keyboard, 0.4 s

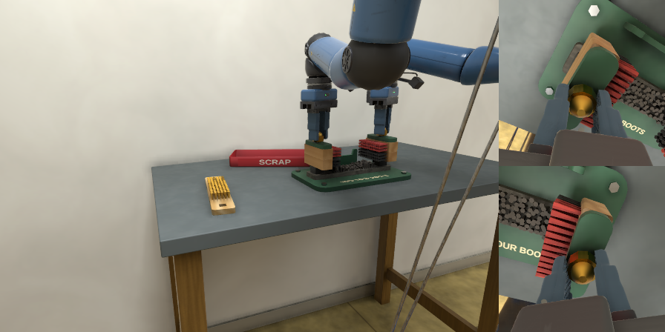R 387 131 905, 0 100 0, 67 0 74, 27. L 185 130 836, 0 100 0, 79 0 61, 27. Base. Camera 1083, -1 25 97, 100 3 0

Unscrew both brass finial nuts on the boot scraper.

R> r1 q48 x11 L> r1 q48 x11
